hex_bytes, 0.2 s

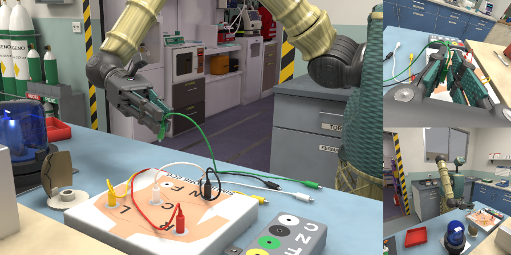R -61 200 724, 60 29 -74, -78 0 -63, 11. Base. Camera 360, 0 29 96, 100 0 0

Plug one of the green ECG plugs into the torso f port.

75786392F79F9BF81DFF4800800800
